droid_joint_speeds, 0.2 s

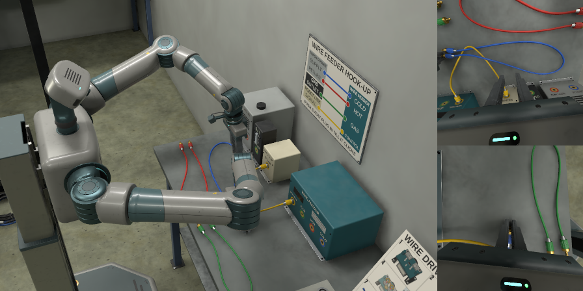R joints 93 31 -110 102 85 -91 -8, 579 -228 15, -6 -34 -94, -98 18 0, 8. L joints 107 17 -110 91 -79 73 -110, 657 44 139, 11 0 -99, 0 100 0, 32. Torso joints 666. Base. Camera 51 -1278 1364, 29 72 -63, 93 -37 0

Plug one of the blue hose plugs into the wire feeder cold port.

[0.00, 0.00, 0.00, 0.01, 0.00, 0.00, 0.01, 1.00, 0.00, 0.00, 0.00, 0.00, 0.00, 0.00, 0.00, 0.75, 0.000, 0.000, 0.000, 0.00]
